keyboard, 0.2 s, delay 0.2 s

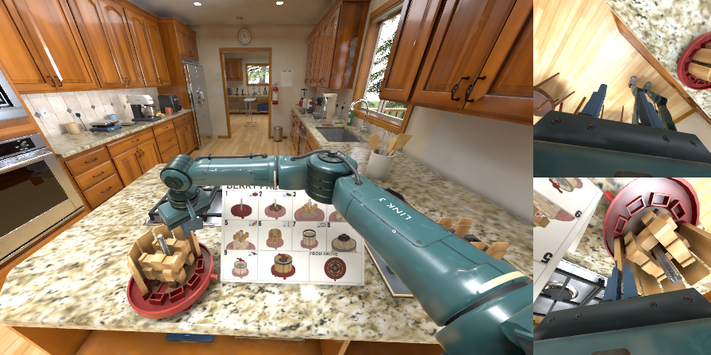R -219 371 372, -19 97 18, -66 1 -75, 6. L -512 257 106, -1 100 -2, 89 2 45, 52. Base. Camera 527, 0 48 88, 100 0 0

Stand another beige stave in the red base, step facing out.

R> x6
